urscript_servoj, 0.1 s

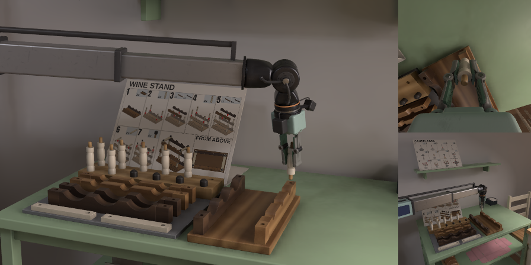R joints -16 87 296 281 10 -80 -51, 1067 323 925, 8 19 -98, 91 -41 0, 20. Torso joints 707. Camera 1332 -1122 1336, -33 92 -23, 94 34 1
servoj([-0.2727, 1.5237, 0.296, 0.281, 0.1662, -1.3914, -0.8923])
rq_move(201)
set_torso([0.707])

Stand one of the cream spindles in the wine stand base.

servoj([-0.2727, 1.5123, 0.296, 0.281, 0.1667, -1.3795, -0.8944])
rq_move(255)
